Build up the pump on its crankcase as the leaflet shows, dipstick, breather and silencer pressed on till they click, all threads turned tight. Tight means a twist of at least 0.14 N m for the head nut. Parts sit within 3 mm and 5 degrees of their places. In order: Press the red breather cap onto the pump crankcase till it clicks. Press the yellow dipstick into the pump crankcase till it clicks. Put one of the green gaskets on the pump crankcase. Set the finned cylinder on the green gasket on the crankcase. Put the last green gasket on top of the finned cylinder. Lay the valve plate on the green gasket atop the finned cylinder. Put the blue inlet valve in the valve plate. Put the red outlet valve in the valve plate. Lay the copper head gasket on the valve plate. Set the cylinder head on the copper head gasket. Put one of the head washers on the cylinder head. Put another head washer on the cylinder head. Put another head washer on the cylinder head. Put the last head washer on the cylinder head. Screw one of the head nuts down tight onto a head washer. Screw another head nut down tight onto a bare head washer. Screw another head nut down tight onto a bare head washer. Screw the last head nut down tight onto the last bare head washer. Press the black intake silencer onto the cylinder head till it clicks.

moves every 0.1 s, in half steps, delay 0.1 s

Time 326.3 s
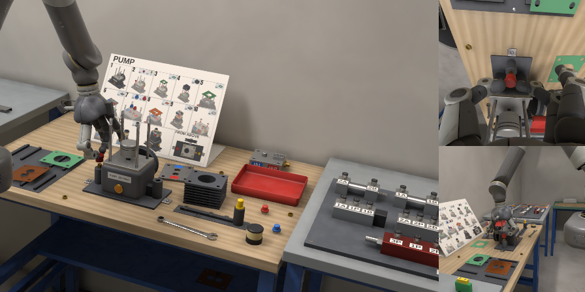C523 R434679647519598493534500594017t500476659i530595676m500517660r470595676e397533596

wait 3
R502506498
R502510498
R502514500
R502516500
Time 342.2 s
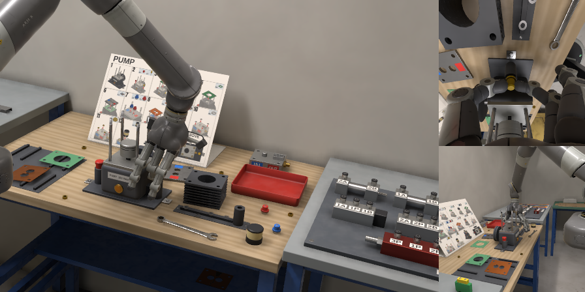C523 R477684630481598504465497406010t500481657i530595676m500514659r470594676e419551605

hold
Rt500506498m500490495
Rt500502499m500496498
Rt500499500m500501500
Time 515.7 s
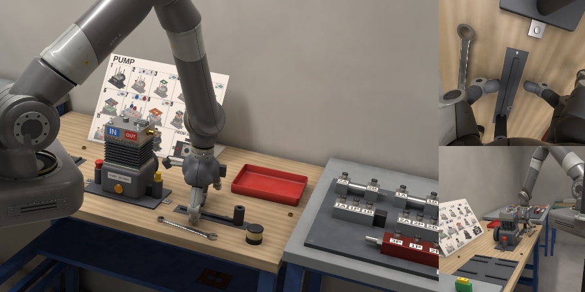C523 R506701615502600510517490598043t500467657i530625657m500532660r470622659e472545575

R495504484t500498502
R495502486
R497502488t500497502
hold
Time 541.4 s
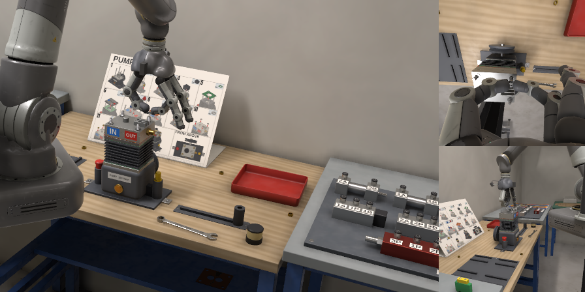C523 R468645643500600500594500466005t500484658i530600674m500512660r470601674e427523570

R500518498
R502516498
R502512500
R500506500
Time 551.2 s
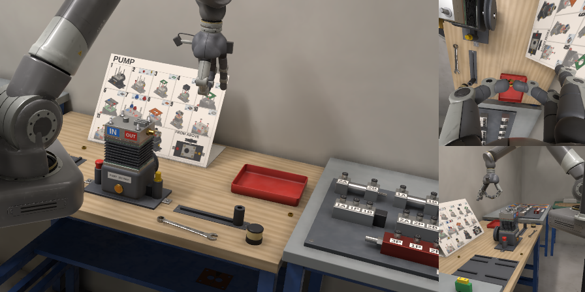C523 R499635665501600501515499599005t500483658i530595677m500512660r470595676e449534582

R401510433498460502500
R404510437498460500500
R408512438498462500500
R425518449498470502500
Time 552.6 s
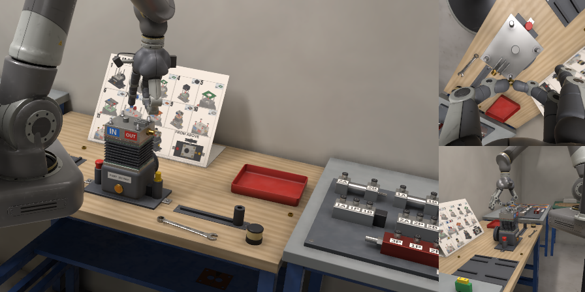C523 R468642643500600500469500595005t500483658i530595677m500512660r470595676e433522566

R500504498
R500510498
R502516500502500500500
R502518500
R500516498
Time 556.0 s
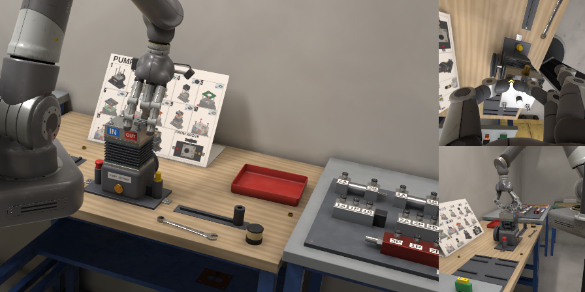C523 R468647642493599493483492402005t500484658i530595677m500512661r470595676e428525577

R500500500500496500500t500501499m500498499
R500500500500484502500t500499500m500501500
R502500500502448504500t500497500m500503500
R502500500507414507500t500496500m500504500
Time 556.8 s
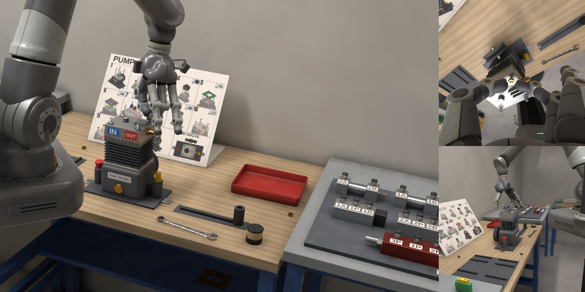C523 R468647643492599491569500428013t500481658i530609669m500517661r470610668e431526576

R502500500507402509500i500511492r500513490
R500500500509402509500i500511491r500508493
R500500502509402509500i500508493r500504496
R500500502507402509500r500502498
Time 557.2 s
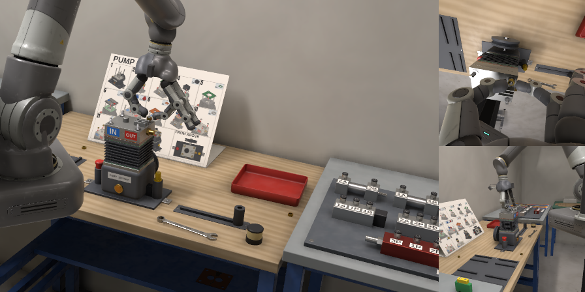C523 R468647643492599491600508495013t500481658i530621660m500517660r470623658e434526575

R500500502507402511500i500505496r500502499
R500500500509402511500
R500500500509402511500i500503497
R500500500509404511500
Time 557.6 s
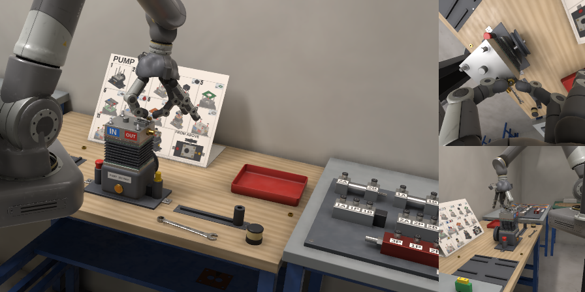C523 R468647643491599490575513565013t500481658i530625657m500517660r470625657e437526574

R500500500509404511500
R498500500509402511500
R498500500509402511500
R500500500509402511500
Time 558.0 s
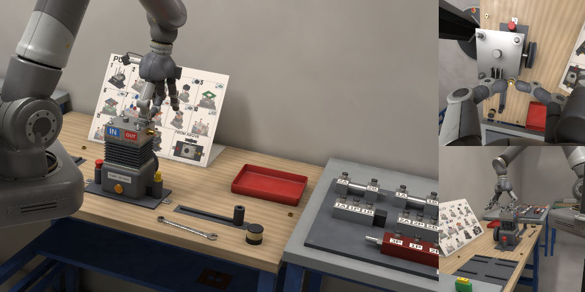C523 R468647643489599490509511599013t500481658i530625657m500517660r470625657e441527573

R500500500509404511500
R500500500509404513500
R498500500509402513500
R500500500509414511500
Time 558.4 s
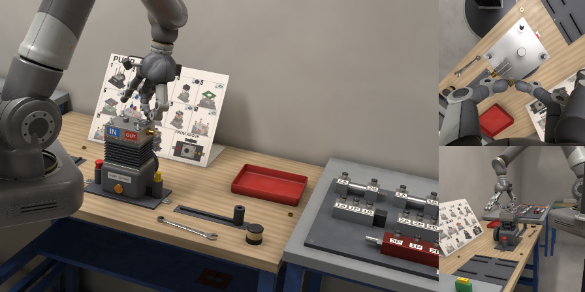C523 R468647643488599488438502579013t500481658i530625657m500517660r470625657e445528572

R500498498507454505500
R500498498502486502500
R500500500
hold
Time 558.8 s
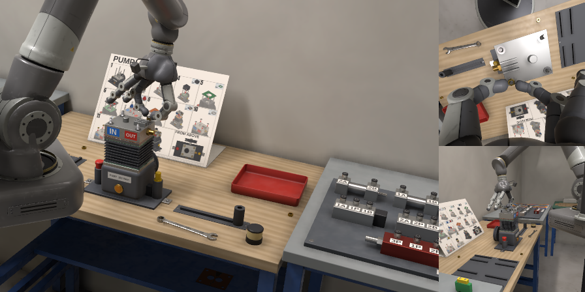C523 R468647643488599489423498564013t500481658i530625657m500517660r470625657e446528572

hold
Rt500502500m500498500
Rt500505500m500495500
Rt500505500
Rt500505500m500495500
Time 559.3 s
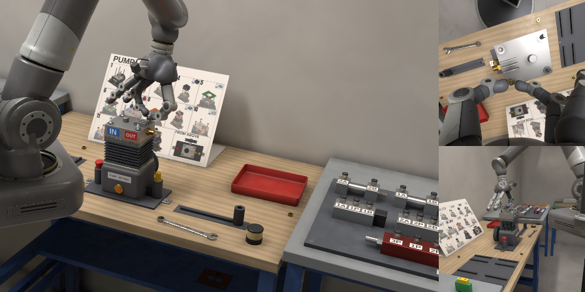C523 R468647643488599488423498564007t500483658i530625657m500514660r470625657e446528572

Rt500499500m500495500
Rt500501498i500499501m500497498
Rt500503497i500495504m500495496r500497502
Rt500505497i500493506m500493495r500493506
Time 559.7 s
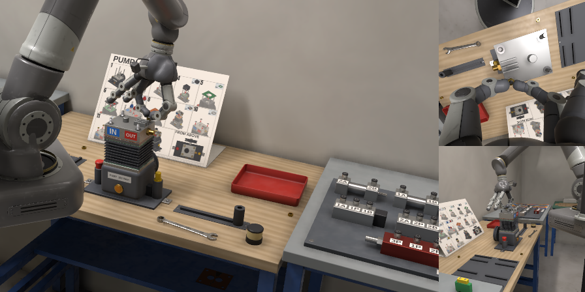C523 R468647643488599488423498564005t500483658i530624657m500512661r470624657e446528572

R500500500500502500500i500492506r500493506
R500500500496530496500t500505497i500492506r500492506
R500500500491570493500i500492506r500492506
R500500500489592489500i500492505r500492506
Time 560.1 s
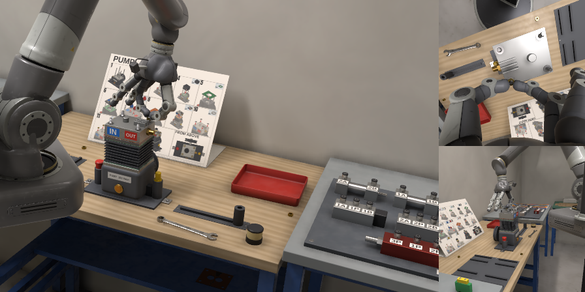C523 R468647643488599488435501576005t500483658i530614665m500512660r470615665e445528573

R500500500489598487500t500506497i500492505m500492496r500492505
R500500500489598487500i500492505r500492505
R500500500489598489500i500492505r500493504
R500500500489598489500i500492504r500493504
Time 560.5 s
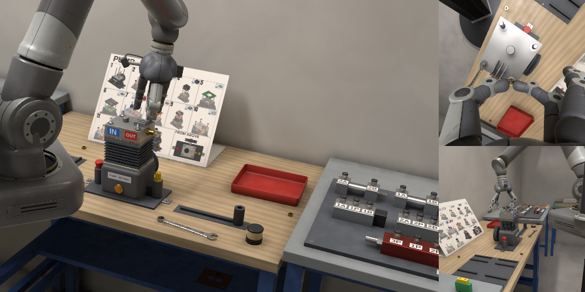C523 R468647643488599489504512599005t500483659i530605671m500512660r470606671e441527574

R500500500487598489500i500493504
R500500500487598489500i500494503r500496502
R500500500489598487500
R500500500489598487500r500497501
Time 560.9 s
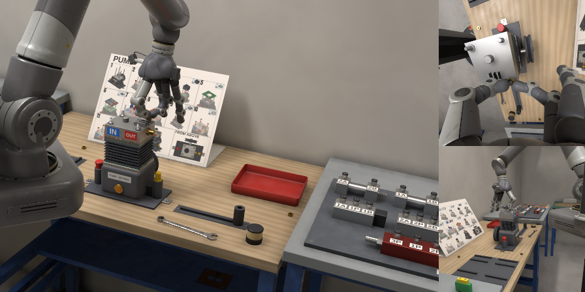C523 R468647643488599488572517568005t500483659i530596676m500512660r470599675e438527576

R500500500489598487500
R500500500487596489500r500497501
R500500500489596489500
R500500500489598487500
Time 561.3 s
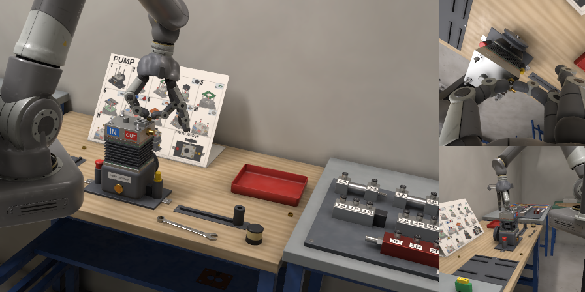C523 R468647643488599488599512499005t500483659i530595676m500512660r470596676e436527577

R500500500487598487500
R500500500487598489500
R500500500489598489500
R500500500489600487500
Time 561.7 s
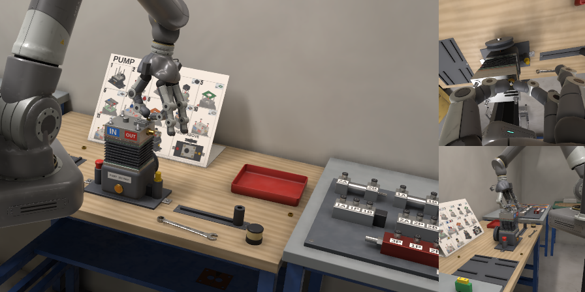C523 R468647643488598488572500431005t500484658i530595676m500512661r470595676e433527579

R500500500487602487500
R500500500487602487500
R500500500487596489500
R500500500491564493500
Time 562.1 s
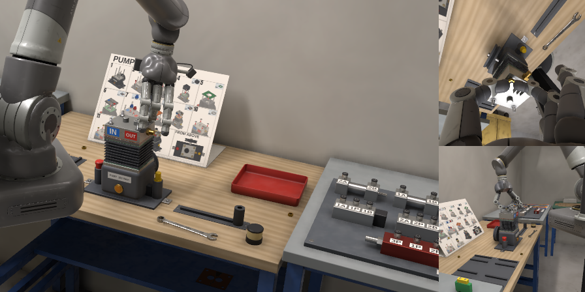C523 R468647643488599488503488401005t500484658i530595676m500513661r470595676e430527581

hold
hold
hold
R500500498500498500500t500502499m500495497
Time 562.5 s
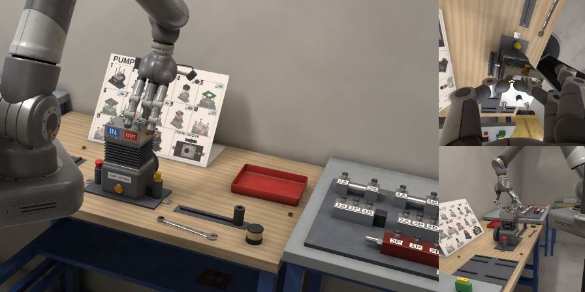C523 R468647643488598488484486402005t500484658i530595676m500513661r470595676e429527581

R500500498502488502500t500501500m500499500
R500500498507454505500t500499500m500502500
R502500500509418509500t500497500m500503500
R502500500511400511500t500496500m500504500
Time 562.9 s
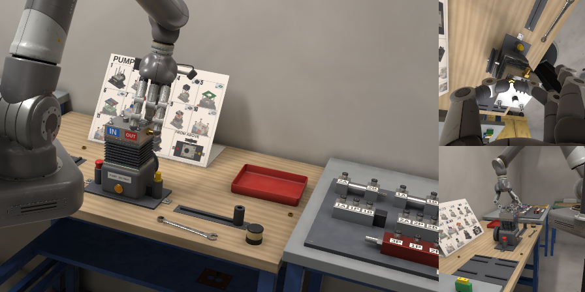C523 R468647642488599488518490402008t500483658i530595676m500514661r470595676e431527580

R500500500513396513500
R500500500513398513500t500499500i500513493r500513493
R502500500513398513500i500517491m500501499r500517491
R502500502513398513500i500520487r500516490
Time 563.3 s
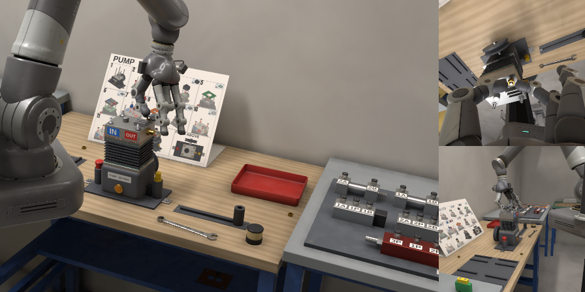C523 R468647643488599488582503443013t500481658i530606671m500517661r470606671e434527578

R500500502511398511500i500515489m500500499r500516489
R500500500511398511500i500512490r500513490
R500500500513398513500i500508494
R500500500513398513500i500505496r500503497
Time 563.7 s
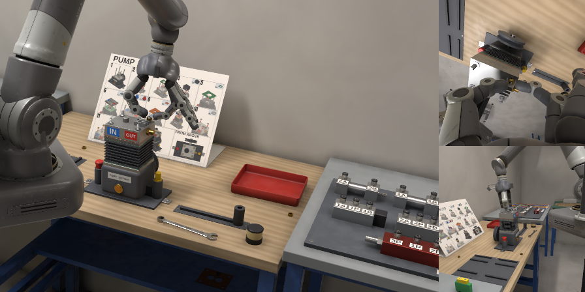C523 R468647643489599488597513519013t500481658i530623658m500517660r470622660e437527577

R500498502513398513500r500504497
R498498502511398513500
R500500500511398513500i500502498r500503497
R500500500513398513500r500501499
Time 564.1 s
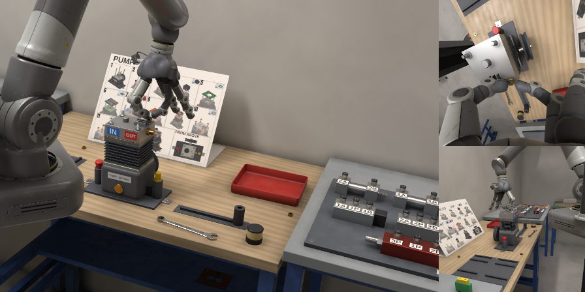C523 R468647643488599488554516583013t500481658i530622659m500517660r470624657e440527575

R500500500513400511500
R498500500513400511500
R498500500511398513500
R500500498511398513500
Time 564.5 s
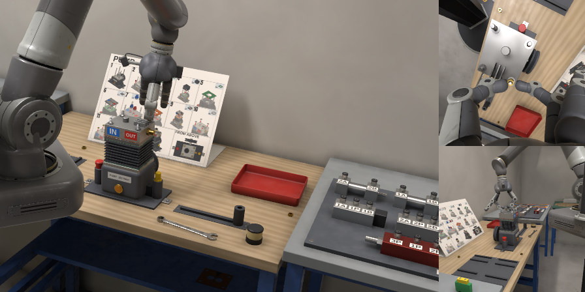C523 R468647643488599489478509597013t500481658i530622659m500517660r470625657e443527573

R500500498513398513500
R498500498511404511500
R500500500507442505500
hold
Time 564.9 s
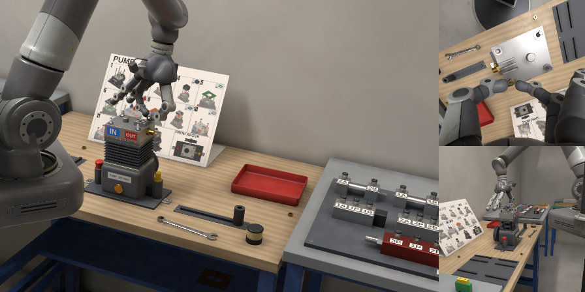C523 R468647643488599488424498565013t500481658i530622659m500517660r470625657e446528572

R500500500500498500500
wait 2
Rt500504500i500502498m500496500
Rt500505500m500495500
Rt500505500m500495500
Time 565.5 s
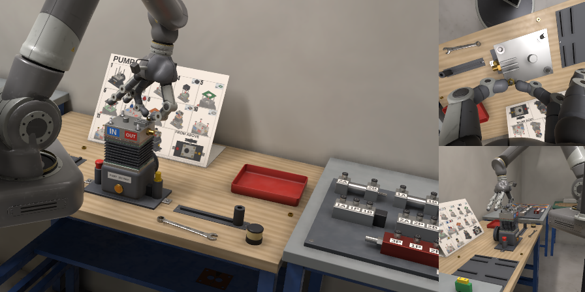C523 R468647643488599488423498564009t500482658i530622659m500515660r470625657e446528572

Rt500499500i500503497m500495500
Rt500500499m500498499
Rt500502498i500502498m500496497r500497502
Rt500505497i500498502m500494496r500493506
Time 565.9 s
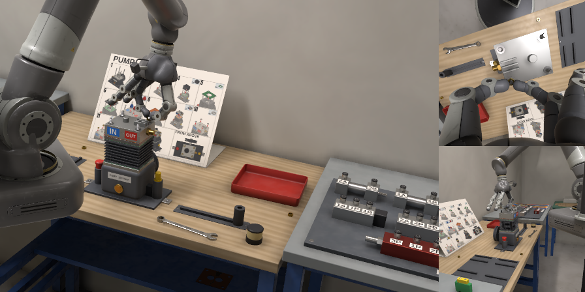C523 R468647643488599488423498564006t500483658i530621660m500512661r470625657e446528572

Ri500494505m500493496r500493506
R500500500500508500500t500506497i500492506m500492496r500492506
R500500500496542496500i500492506r500492506
R500500500491578491500i500494504r500492505
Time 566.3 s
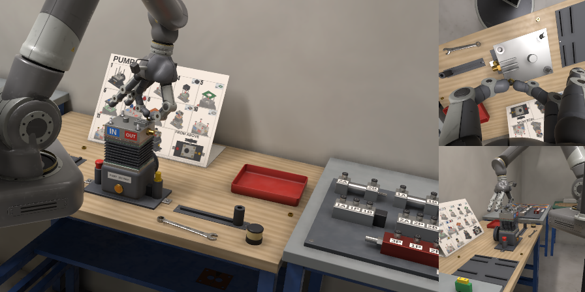C523 R468647643488599489428499569006t500483658i530614666m500512660r470615664e445528572

R500500500489596489500i500494504r500492505
R500500500487598489500i500495503r500492505
R500500500487598489500i500495503r500492505
R500500500487598487500i500496503r500492505
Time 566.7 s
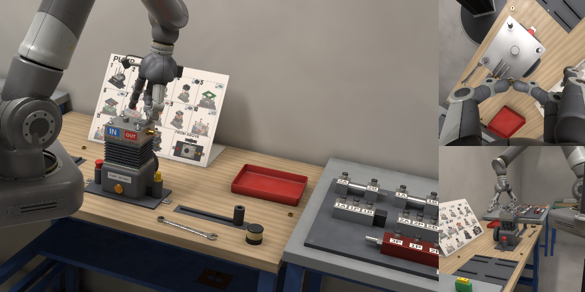C523 R468647643488599488491511599005t500483659i530607671m500512660r470606671e442527574

R500500500489598487500i500495502r500491504
R500500500489598489500i500498501r500494503
R500500498489598489500r500495502
R500500500487596487500i500497501
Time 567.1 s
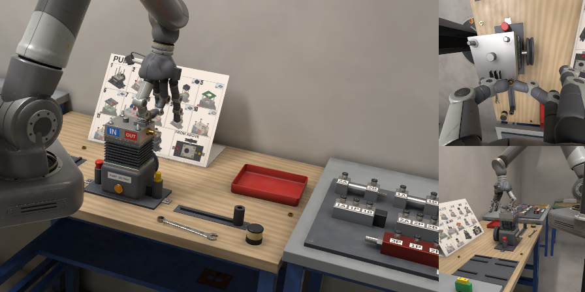C523 R468647643488599489562517577005t500483659i530602673m500512660r470596675e439527575

R500500500487596487500i500497501
R500500500489598489500i500497501
R500500500489598489500i500496502
R500500500489598487500
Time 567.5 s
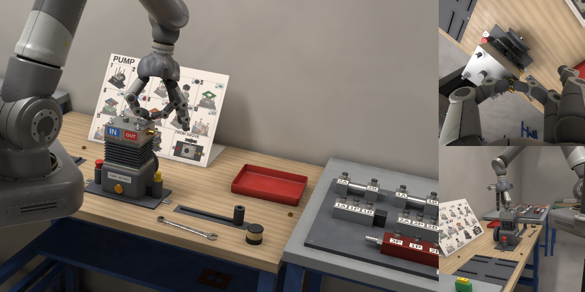C523 R468647643488599488598513512005t500483659i530599674m500512660r470595676e436527577

R500500500487598487500
R500500500487598487500
R500500500489598489500
R500500500489598489500
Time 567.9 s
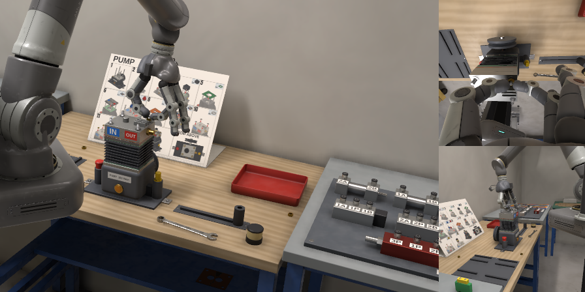C523 R468647643488599488580502441005t500484658i530596676m500512661r470595676e433527579

R500500500487600487500
R500500500487602487500
R500500500487602487500
R500500500489588489500
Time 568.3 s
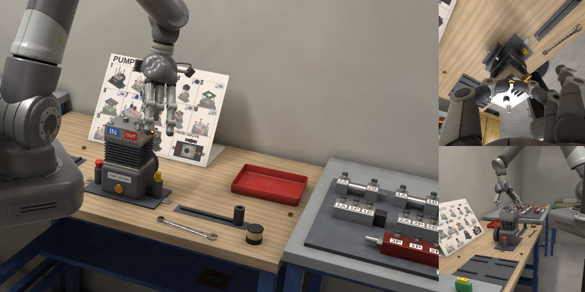C523 R468647643488599488516490402005t500484658i530596676m500513661r470595676e430527581

R500500500493550495500
R500500500498516498500
hold
hold
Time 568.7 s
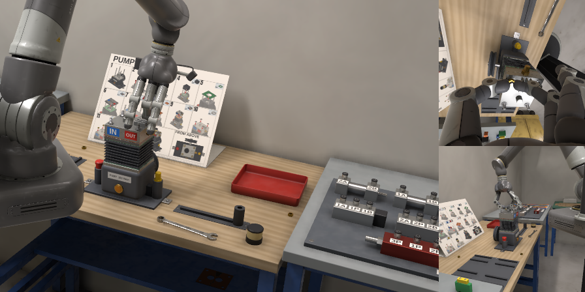C523 R468647643488598488483486402005t500484658i530596676m500513661r470595676e429527581

R500500500500496500500t500503499i500499500m500494496
R500500498502488502500t500501500i500499500m500498499
R500500498507454505500t500499500i500501500m500501500
R502500500509418509500t500497500i500501500m500503500
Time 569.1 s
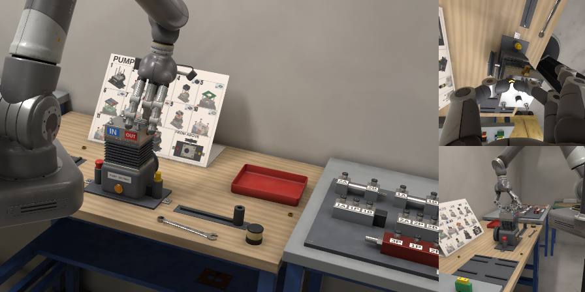C523 R468647643488599488492487401005t500484658i530595676m500513661r470595676e430527580

R502500500511400513500t500496500m500504500
R500500500511398513500
R500500500513398513500t500499500i500513493m500503500r500514493
R500500500513398513500i500520488m500501499r500517491
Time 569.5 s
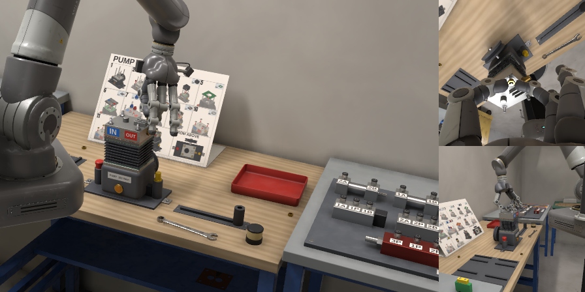C523 R468647643488598487562497422013t500480658i530597676m500516661r470595676e433527579

R502500500513398513500i500520487r500517490
R502500502513398513500i500513491r500516489
R500500502513398511500i500509492r500513490
R500500502513398511500i500506495r500509493
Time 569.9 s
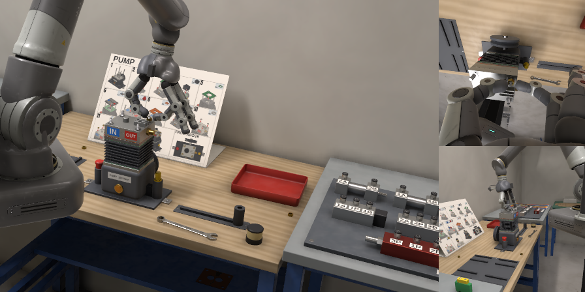C523 R468647643488599488599510489013t500481658i530620661m500517660r470618663e436527577

R500498500511398513500i500505496
R500500500511398513500r500502498
R500500500513398513500
R498500500513398513500
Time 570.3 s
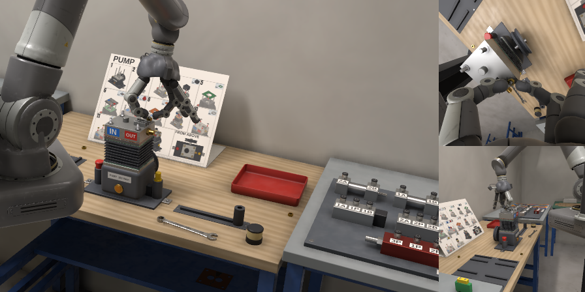C523 R468647643489599488576516563013t500481658i530624658m500517660r470624658e439527576

R498500500513398513500r500501499
R500500500511400511500
R500500500511400511500
R498500500513398513500
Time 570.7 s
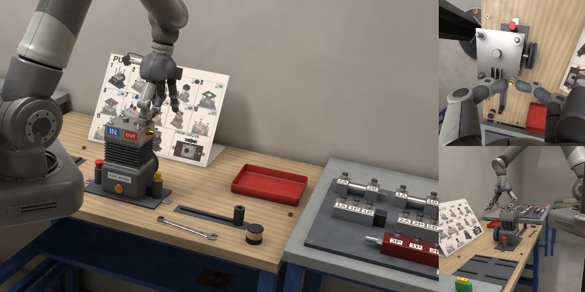C523 R468647643489599488508513599013t500481658i530625657m500517660r470624657e442527574

R500500500513398513500
R500500498511398513500
R498500498511404511500
R500500500507442507500
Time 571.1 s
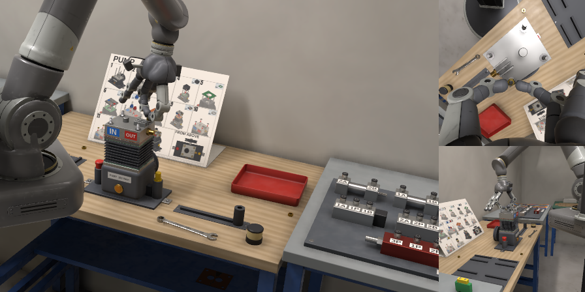C523 R468647643488599488435501576013t500481658i530625657m500517660r470625657e446528572

R500498500502482502500
hold
hold
Rt500504500m500495500
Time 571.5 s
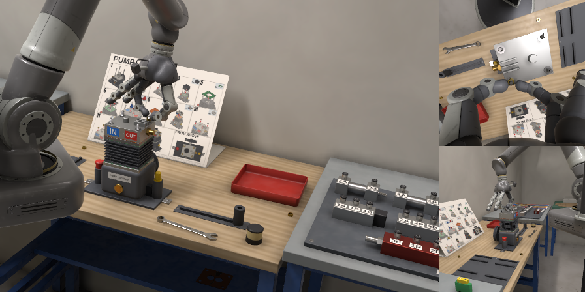C523 R468647643488599489423498564013t500481658i530625657m500517660r470625657e446528572

Rt500505500
Rt500505500m500495500
Rt500499500m500495500
Rt500500499m500498499
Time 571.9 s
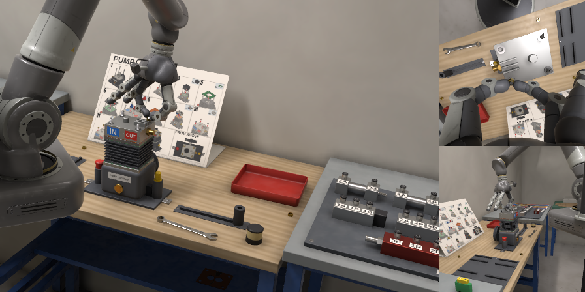C523 R468647643488599489424498564006t500484659i530625657m500513661r470625657e446528572

Rt500502498i500497502m500495497r500496503
Rt500505497i500493506m500493495r500493506
Ri500493506r500492506
R500500500500506500500t500506497i500492506m500492495r500492506
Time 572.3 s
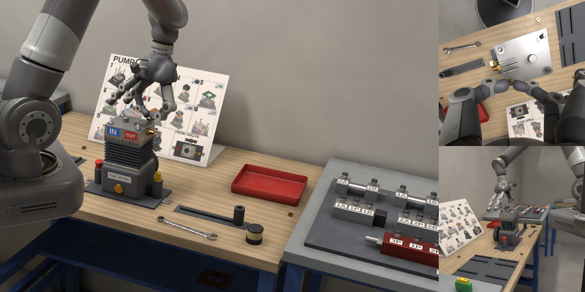C523 R468647643488599488424498564006t500483658i530620661m500512661r470620661e446528572

R500500500496540496500i500492506r500492506
R500500500489578491500i500492506r500492505
R500500500487596487500i500492505r500492505
R500500500489598487500i500492505r500492505
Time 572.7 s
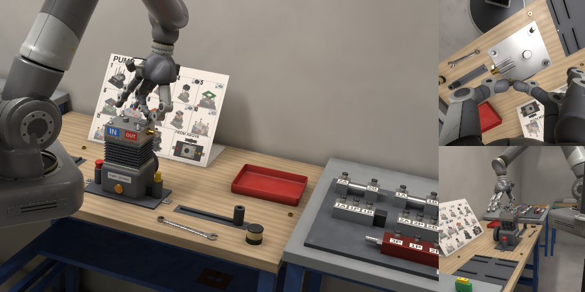C523 R468647643488599488455505589005t500483658i530611668m500512660r470610668e444528573

R502500500489598489500i500493504r500492505
R502500500489600489500i500492504r500492504
R502500500489598487500r500491504
R500500498489598487500i500495503r500493503
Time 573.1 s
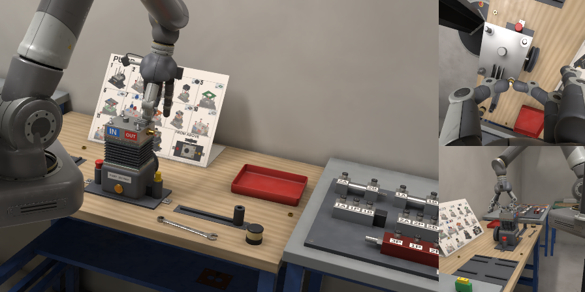C523 R468647643488599489529514595005t500483659i530601674m500512660r470600674e441527575

R500500498489598489500i500495502m500493497
R500500498487598489500
R500500498487598489500
R500500500489598487500
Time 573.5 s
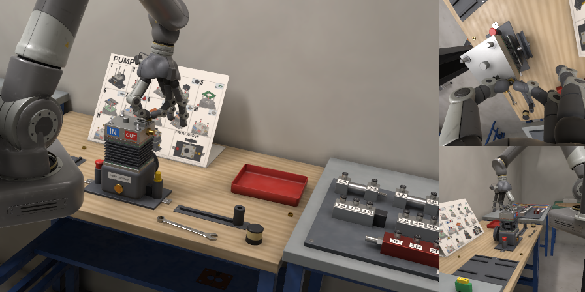C523 R468647643488599488586516548005t500483658i530595676m500512660r470595676e438527576

R500500500489596487500
R500500500489596489500
R500500500487598489500
R500500500487600487500
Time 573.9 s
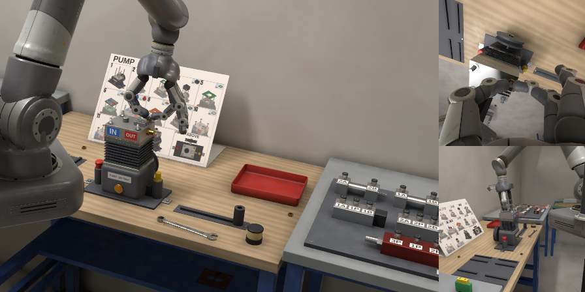C523 R468647643488599488596508475005t500483658i530595676m500512661r470595676e435527578

R500500500487602487500
R500500500489602487500
R500500500489602487500
R500500498487602487500m500491495
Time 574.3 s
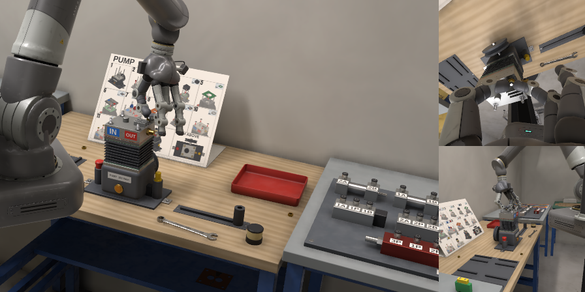C523 R468647643488599488551496414005t500484658i530595676m500513661r470595676e432527580

R500500500487602489500
R500500500489586491500
R500500500493546495500
R500500500498514498500
